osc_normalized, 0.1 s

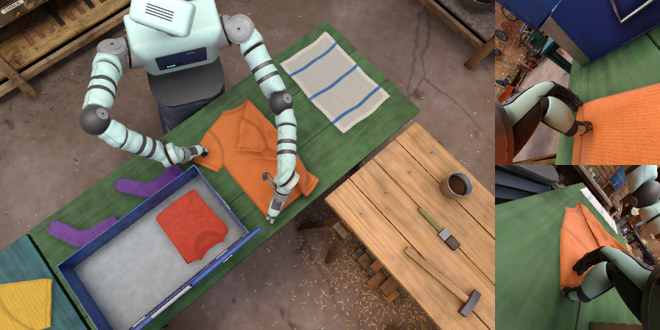R 439 -39 13, 0 0 -100, -21 98 0, 34, tips 13 16 104, 18 63 105, 4 63 105. L 741 185 14, 0 0 -100, -84 54 0, 31, tips 13 -17 104, 18 -61 105, 3 -61 105. Base. Camera 977 -9 1470, -29 10 -95, 27 96 2

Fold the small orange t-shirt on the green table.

[0.000, 0.000, 0.000, 0.000, 0.000, 0.000, 0.20, -0.001, 0.014, 0.000, 0.000, -0.014, 0.000, -0.006, -0.015, -0.001, 0.000, 0.000, 0.000, 0.000, 0.000, 0.000, 0.31, -0.002, -0.020, -0.003, 0.000, 0.016, -0.002, 0.000, 0.020, -0.002, 0.000, 0.000, 0.000]
